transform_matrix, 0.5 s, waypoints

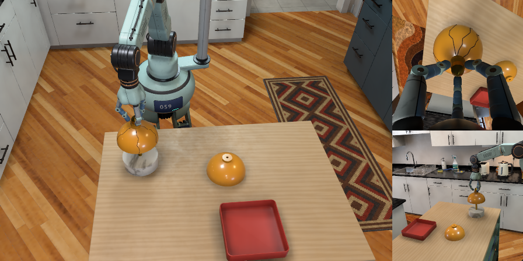R 459 -187 246, 2 -1 -100, 31 95 0, 32, tips 0 -24 147, 21 12 147, -21 12 146. Base. Camera 1434 -214 1115, -69 18 -70, 24 97 1
matrix: -0.950 0.311 0.018 0.459 0.311 0.950 -0.007 -0.187 -0.020 -0.001 -1.000 0.246; gripper: 0.032; thumb: 0.000 -0.024 0.147; index: 0.021 0.012 0.147; middle: -0.021 0.012 0.146
base: 0.000 0.000 0.000

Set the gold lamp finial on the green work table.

matrix: -0.145 0.989 0.011 0.459 0.989 0.145 -0.001 -0.187 -0.003 0.011 -1.000 0.245; gripper: 0.033; index: 0.022 0.013 0.147
